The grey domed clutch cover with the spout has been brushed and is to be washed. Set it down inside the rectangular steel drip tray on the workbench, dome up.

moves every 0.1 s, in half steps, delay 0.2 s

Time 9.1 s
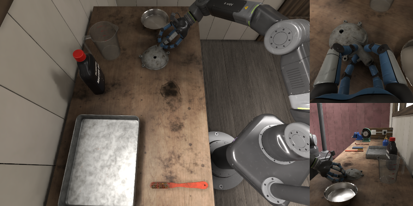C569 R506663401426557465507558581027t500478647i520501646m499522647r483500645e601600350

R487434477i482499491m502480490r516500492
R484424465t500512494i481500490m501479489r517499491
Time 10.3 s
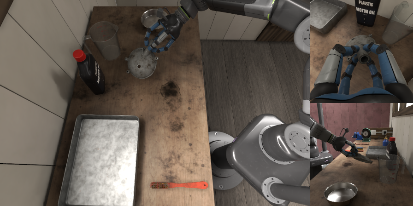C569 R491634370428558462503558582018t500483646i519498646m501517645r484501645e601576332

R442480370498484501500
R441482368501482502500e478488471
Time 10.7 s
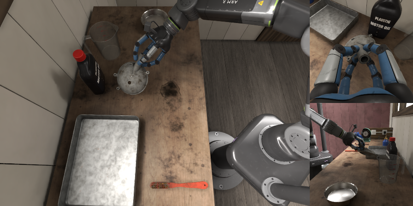C569 R482630348431558456497558581018t500483646i519499646m500517645r484501645e598571325

R440490367498482501500
R440494367498482501500
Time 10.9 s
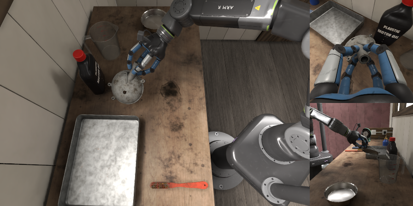C569 R477629338433558453493558581018t500483646i519499646m500517645r484501645e596570323

R439496368499484503500
R440498370498484501500
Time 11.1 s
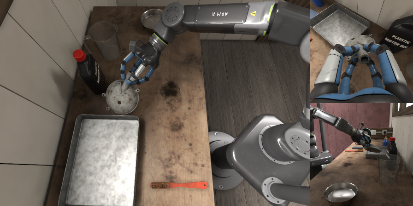C569 R472628327436558450489558581018t500483646i518499646m500517645r484500645e593570321

R441498368498484501500
R441500368498484501500
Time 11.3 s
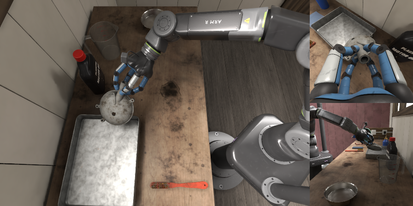C569 R468628316438558446485558580018t500483646i518499646m500517645r484500645e590571319

R440500367500484500500
R440504367500486500500i473506482m499479489r526497483
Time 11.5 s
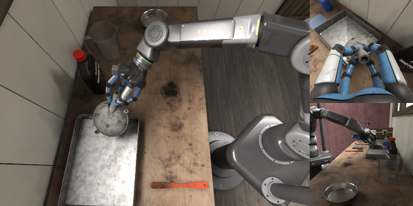C569 R463628305441558444481558579018t500483646i518499646m500517645r484500645e586572316

R444504372498488501500
R447504381499490503500
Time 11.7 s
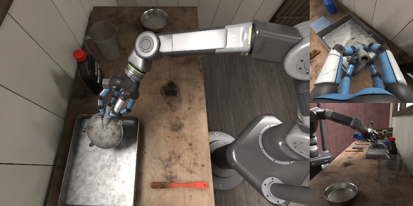C569 R458628295444558441477558578018t500483646i518499646m500517645r484500645e581573314

R455504400e454520456
R465502422498496501500e463514455
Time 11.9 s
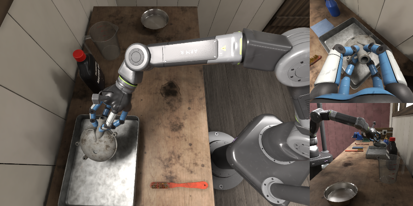C569 R453628284446558439475558577018t500483646i518500646m499517645r484500645e576575311

R478502450498498501500i474503483m502479489e476508463
R489500473
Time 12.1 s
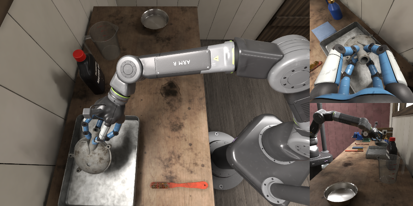C569 R449629275447558438472558577018t500483646i518501646m499517645r483499645e573577307

hold
hold
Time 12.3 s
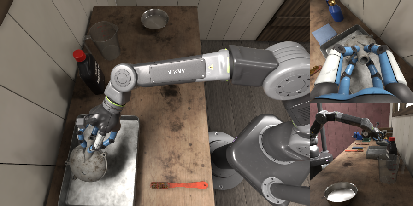C569 R447629270448558437472558576018t500483646i518501646m498517645r483499645e570578304

hold
R500510500500498500500t500514492i475503485m502481491r525499484
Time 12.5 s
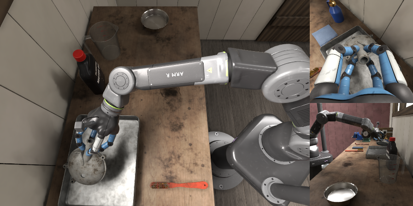C569 R447629268448557437472558576018t500483646i518501646m499517645r483499645e569578303

R501526502t500513493i477502486m502483492r524500485
R501548502500496500500t500512494i479502488m502485494r522500487
